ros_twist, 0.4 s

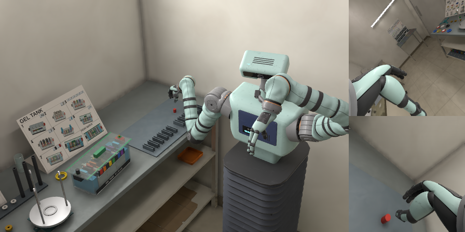R -130 -659 962, -6 -20 -98, -30 -93 21, 29, tips 13 19 104, 18 60 105, 4 60 105. L 454 188 1352, 0 0 -100, -100 0 0, 81, tips 13 10 103, 18 -89 104, 3 -90 105. Base. Camera 1498 712 2203, -64 -54 -54, -62 78 -4

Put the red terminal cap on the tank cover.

right_twist: {linear: {x: -0.017, y: 0.000, z: -0.088}, angular: {x: 0.00, y: -0.01, z: -0.02}}
right_gripper: {position: 0.029}
right_thumb: {thumb_x: 0.000, thumb_y: 0.000, thumb_z: 0.000}
right_index: {index_x: 0.000, index_y: 0.000, index_z: 0.000}
right_middle: {middle_x: 0.000, middle_y: 0.000, middle_z: 0.000}
left_twist: {linear: {x: 0.000, y: 0.000, z: 0.000}, angular: {x: 0.00, y: 0.00, z: 0.00}}
left_gripper: {position: 0.081}
left_thumb: {thumb_x: 0.000, thumb_y: 0.000, thumb_z: 0.000}
left_index: {index_x: 0.000, index_y: 0.000, index_z: 0.000}
left_middle: {middle_x: 0.000, middle_y: 0.000, middle_z: 0.000}
cmd_vel: {linear: {x: 0.000, y: 0.000}, angular: {z: 0.000}}
